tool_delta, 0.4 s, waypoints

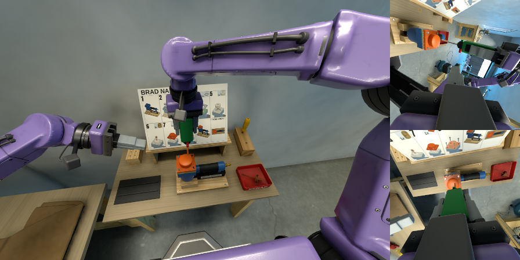R -30 310 301, -1 100 1, 99 1 16, 46. L -165 318 243, 90 42 12, 42 -91 5, 0. Base. Camera 1469, 0 72 69, 100 0 0

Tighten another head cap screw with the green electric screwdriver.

R459456521500500503490 L501498500500500500500 B500500500
